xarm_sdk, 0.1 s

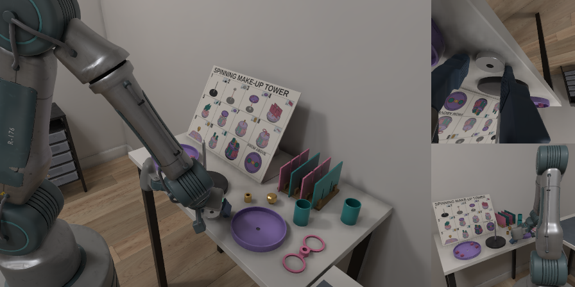R 424 -78 819, 41 46 -79, -68 73 8, 54. Base. Camera 98 -618 1370, 49 72 -49, 82 -57 -2
arm.set_servo_cartesian([423.8, -78.0, 818.7, 174.3, 37.4, -140.8])
arm.set_gripper_position(510)
base.move(0.0, 0.0, 0.0)

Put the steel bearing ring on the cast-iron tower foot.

arm.set_servo_cartesian([424.5, -78.5, 816.7, 174.3, 37.3, -140.9])
arm.set_gripper_position(132)
base.move(0.1, 0.1, 0.0)
